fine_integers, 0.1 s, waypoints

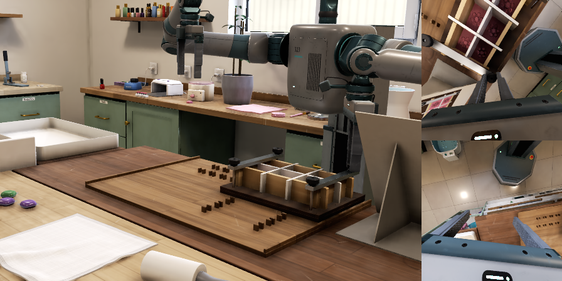R 468 -231 274, 0 0 -100, 0 100 0, 128. L 346 488 104, 0 0 -100, -51 -86 0, 29. Base. Camera 1249 1432 425, -46 -87 -21, -89 46 3
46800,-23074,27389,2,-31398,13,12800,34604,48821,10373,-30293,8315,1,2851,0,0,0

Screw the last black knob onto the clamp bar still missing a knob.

46767,-23171,27356,2,-31406,-4,12800,34611,48805,10446,-23863,20447,-2,0,12,3,-8
